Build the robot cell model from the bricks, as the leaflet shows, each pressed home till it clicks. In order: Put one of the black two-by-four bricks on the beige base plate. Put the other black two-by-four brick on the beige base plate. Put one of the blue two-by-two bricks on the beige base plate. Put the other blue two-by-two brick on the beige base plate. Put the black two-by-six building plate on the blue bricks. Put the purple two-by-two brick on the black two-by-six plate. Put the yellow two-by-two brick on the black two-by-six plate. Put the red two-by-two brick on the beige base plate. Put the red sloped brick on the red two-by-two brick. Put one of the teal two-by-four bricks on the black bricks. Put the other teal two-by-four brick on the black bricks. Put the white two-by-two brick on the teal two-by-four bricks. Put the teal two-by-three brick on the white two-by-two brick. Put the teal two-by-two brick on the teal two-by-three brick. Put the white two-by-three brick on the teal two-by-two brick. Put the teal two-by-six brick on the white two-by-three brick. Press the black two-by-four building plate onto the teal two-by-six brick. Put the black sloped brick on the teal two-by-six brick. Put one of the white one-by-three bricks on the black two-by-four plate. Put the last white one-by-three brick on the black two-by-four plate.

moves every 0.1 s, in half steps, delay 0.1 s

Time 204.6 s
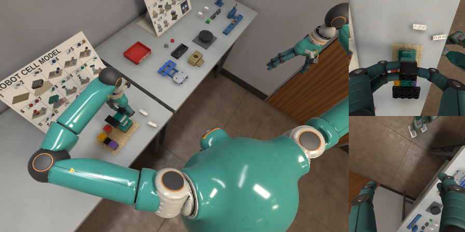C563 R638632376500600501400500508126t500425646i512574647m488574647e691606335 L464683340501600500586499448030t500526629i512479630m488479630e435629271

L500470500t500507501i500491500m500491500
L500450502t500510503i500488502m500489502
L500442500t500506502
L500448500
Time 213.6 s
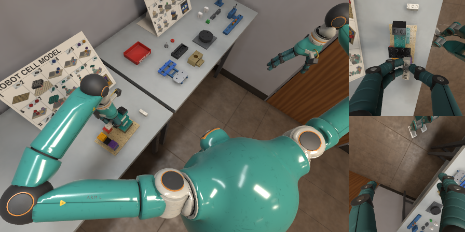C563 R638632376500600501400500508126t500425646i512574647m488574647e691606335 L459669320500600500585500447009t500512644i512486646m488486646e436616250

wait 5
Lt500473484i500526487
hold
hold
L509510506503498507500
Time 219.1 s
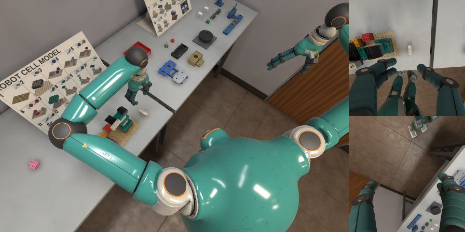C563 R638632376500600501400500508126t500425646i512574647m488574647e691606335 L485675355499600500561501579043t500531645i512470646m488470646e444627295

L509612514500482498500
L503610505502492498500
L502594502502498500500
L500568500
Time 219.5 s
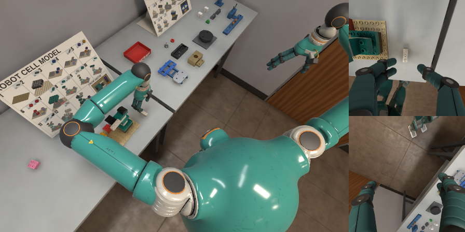C563 R638632376500600501400500508126t500425646i512574647m488574647e691606335 L486698357500600500553500584043t500531645i512470646m488470646e444639296

L500544500
L500522500
hold
hold
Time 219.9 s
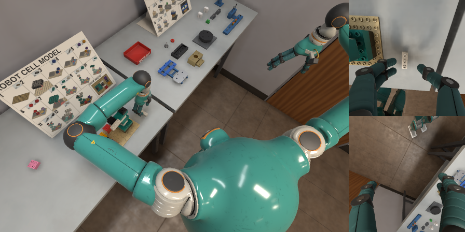C563 R638632376500600501400500508126t500425646i512574647m488574647e691606335 L486704357499600500554500584043t500531645i512470646m488470646e444642296

hold
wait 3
L494510499t500496500i500504500m500505500
L488522497
L490532498498500498500t500496500i500504500
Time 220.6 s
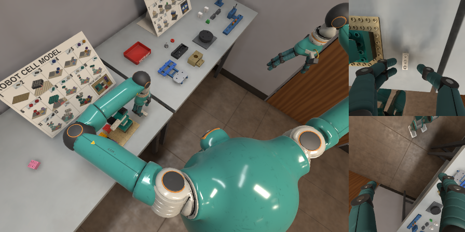C563 R638632376500600501400500508126t500425646i512574647m488574647e691606335 L485706357499600500554500584038t500528645i512473646m488473646e444642295

L496534499t500496500i500504500m500504500
L498530500500502500500t500496500i500504500m500504500
L500520500t500496500i500504500m500504500
L500510500t500496500i500504500m500504500
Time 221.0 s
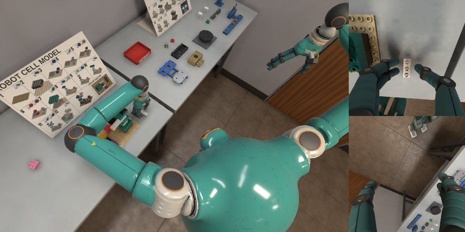C563 R638632376500600501400500508126t500425646i512574647m488574647e691606335 L484712356500600500555500584029t500524645i512477646m488478646e444645295

L500504500t500496500i500504500m500504500
Lt500496500i500504500m500504500
Lt500496500i500504500m500504500
Lt500496500i500504500m500504500
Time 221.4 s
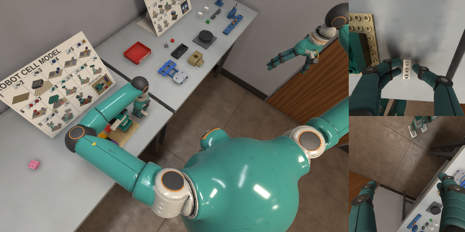C563 R638632376500600501400500508126t500425646i512574647m488574647e691606335 L484713356500600500555500584020t500519645i512482646m488482646e444646295

Lt500496500i500504500m500504500
Lt500496500i500504500m500504500
Lt500496500i500504500m500504500
Lt500501500i500501500m500499500
Lt500489496i500508497m500508497
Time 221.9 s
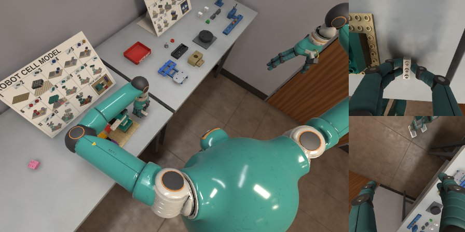C563 R638632376500600501400500508126t500425646i512574647m488574647e691606335 L484713356500600500555500584013t500515645i512485647m488486647e444646295

L500496500t500478488i500517492m500518492
L500478500t500469481i500524488m500525487
L500454500t500471483
L500424500i500524488
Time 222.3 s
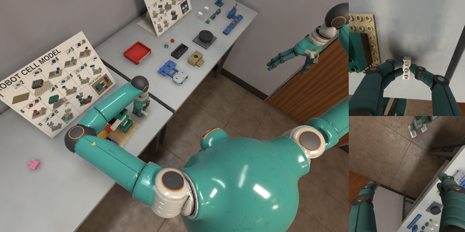C563 R638632376500600501400500508126t500425646i512574647m488574647e691606335 L484710356500600500555500584009t500513644i512486646m488487646e444643295

L500398500m500525488
L500384498e498438500
L495378495500504500500
L485384486500520500500
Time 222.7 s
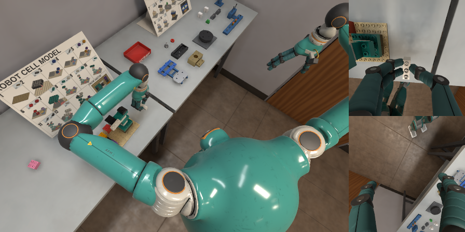C563 R638632376500600501400500508126t500425646i512574647m488574647e691606335 L484687356500600500555500584009t500513644i512486646m488487646e443631294

L471396475498536500500
L461428466498548500500
L453458463500558500500
L452482460500560500500
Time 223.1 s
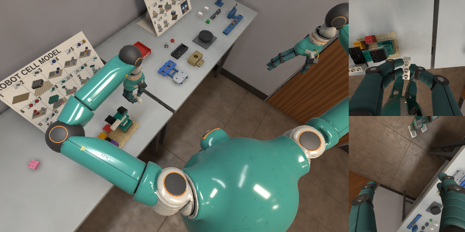C563 R638632376500600501400500508126t500425646i512574647m488574647e691606335 L477667350500600500577500564009t500513644i512486646m488487646e440624286

L452492458500560500500
L452498460500560502500
L452500460500560502500
L454500461500560500500
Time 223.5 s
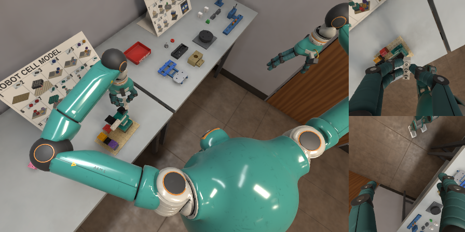C563 R638632376500600501400500508126t500425646i512574647m488574647e691606335 L466665341500600500597500523009t500513644i512486646m488487646e437622273

L452500460500560500500
L454500461500560500500
L454500461500560500500
L457506464500554502500
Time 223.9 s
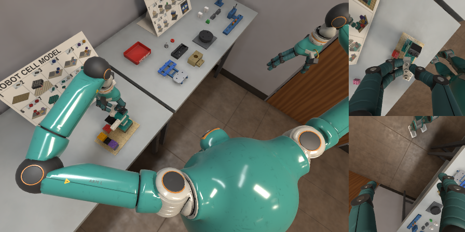C563 R638632376500600501400500508126t500425646i512574647m488574647e691606335 L456665332500600501597500478009t500513644i512486646m488487646e435620260

L462512469500548502500
L474520480500534500500
L486526489500518500500
L495520495
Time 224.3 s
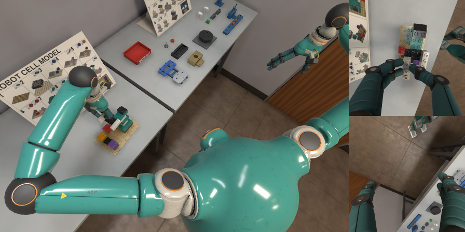C563 R638632376500600501400500508126t500425646i512574647m488574647e691606335 L449669326500600501586501449009t500513644i512486646m488487646e435619253

L500506500500502500500
hold
L500500500
hold
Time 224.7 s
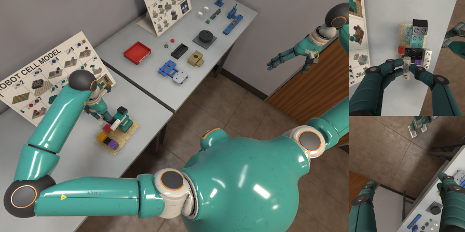C563 R638632376500600501400500508126t500425646i512574647m488574647e691606335 L449670326500600501585501448009t500513644i512486646m488487646e435619253

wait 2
L508508510503500507500
L514518518506500512500e499500512
L515522516506502510500e500502510
L508518508505502507500
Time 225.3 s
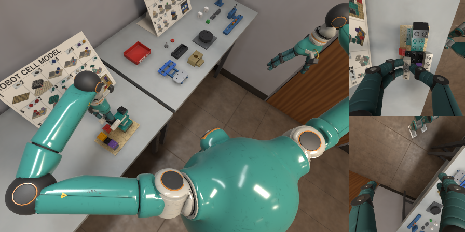C563 R638632376500600501400500508126t500425646i512574647m488574647e691606335 L451673328494600503585506447009t500513644i512486646m488487646e435619255

L503514503502500502500
L500508500
L498504500
hold
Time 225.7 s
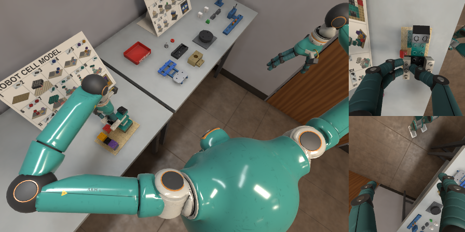C563 R638632376500600500400500508126t500425646i512574647m488574647e691606335 L451675329493600504584509447009t500513644i512486646m488487646e435620255

L502502498
hold
L500502502t500473485i500525488m500525487
L497502503
